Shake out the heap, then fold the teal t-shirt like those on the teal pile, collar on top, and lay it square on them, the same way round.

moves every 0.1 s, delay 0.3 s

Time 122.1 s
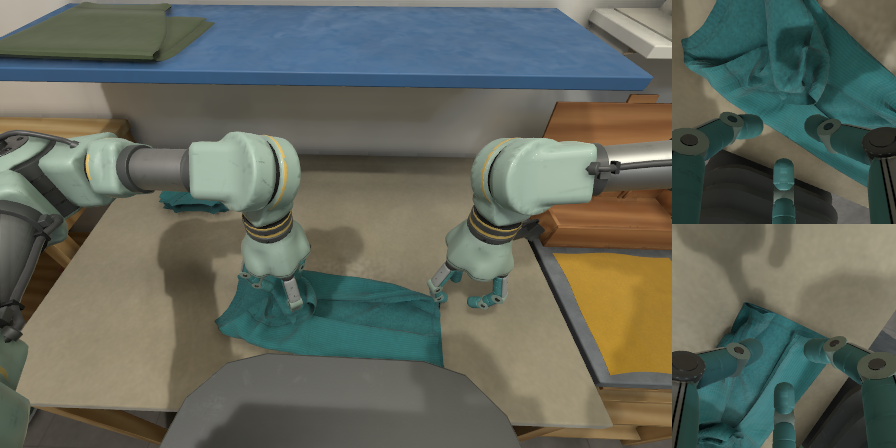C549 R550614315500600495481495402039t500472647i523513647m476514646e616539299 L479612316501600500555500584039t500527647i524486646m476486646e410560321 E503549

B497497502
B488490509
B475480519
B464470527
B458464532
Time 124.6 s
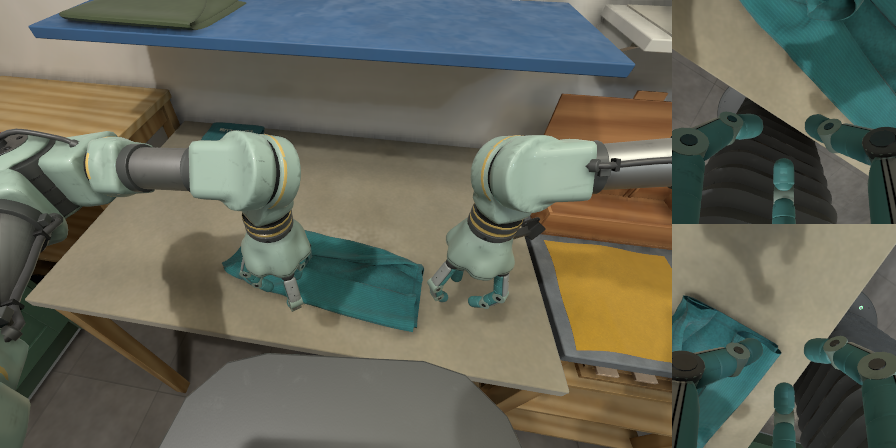C549 R551614316500600495481495402041t500471647i524514647m475514646e616538299 L480612316501600500554500584041t500529647i525486647m475486647e410560321 E503549

R500501509500499501500 L512500497502493500500
R500502511500499502500 L515500497502491500500
R500502512500499503500 L517501497502489500500
R500502514500499503500 L518502497502488500500
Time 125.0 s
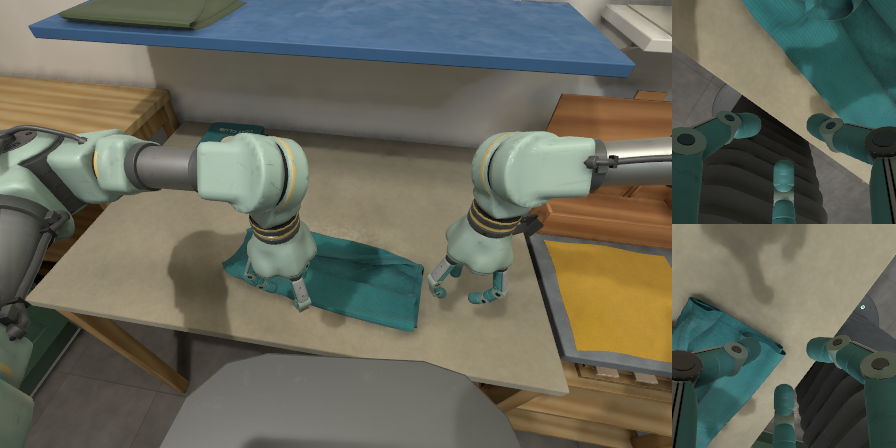C549 R551614319499600494482494402043t500470647i525515647m475515646e616539299 L483612316500600502548498588043t500529647i526485647m474485647e413559323 E503549

R499503514500498502500 L519503497503488500500
R499504513499498502500 L519504497503488499500
R498504513499498502500 L520504497503488499500
R498504513500499503500 L520504497502488499500
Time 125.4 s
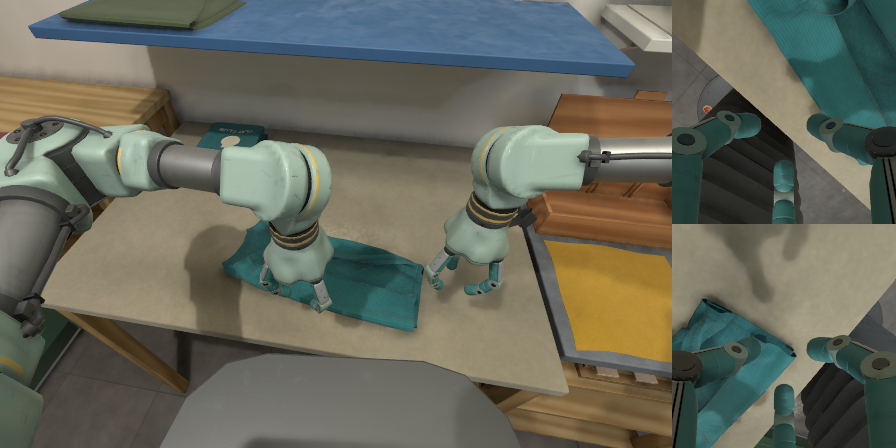C549 R551616323495600494483493402043t500470647i525515647m475515646e616542299 L489613315500600504536496593043t500529647i526485647m474485647e421557325 E503549

R498504513500499503500 L520504497502488500500
R498505512500499503500 L520505498503488500500
R498505512500499502500 L520506497503488500500e523503504
R497505511500498502500 L520506497503488500500e525504503
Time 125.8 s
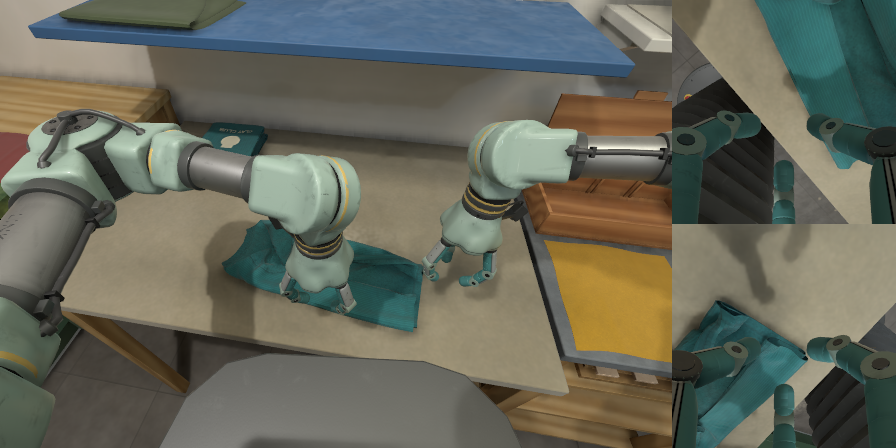C549 R550618328492599493486492401043t500470647i525515647m475515646e615544300 L496615315500600507522493597043t500529647i526485647m474485647e429556327 E503549

R497505511500498502500 L520506497503488500500
R497505511500498503500 L520506498503488499500
R497506510500499503500 L521507498503488499500
R497506510500499503500 L521507498502488499500
